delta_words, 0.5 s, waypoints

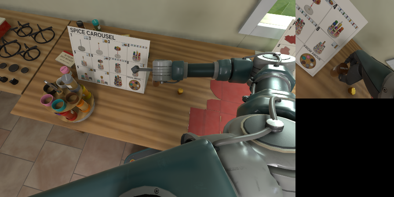R 44 602 398, 1 100 1, 6 -1 100, 22, tips 15 21 124, 14 71 125, 7 44 64, -10 42 57, -21 40 52. Base. Head -17 66. Camera 733, 0 91 41, 100 0 0

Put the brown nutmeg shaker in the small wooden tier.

R left 77 up 50 near 57 ccw 21 tipright 1 close 15t501519496i503482495m500501499r499501499l500502499 B500500500 E501500
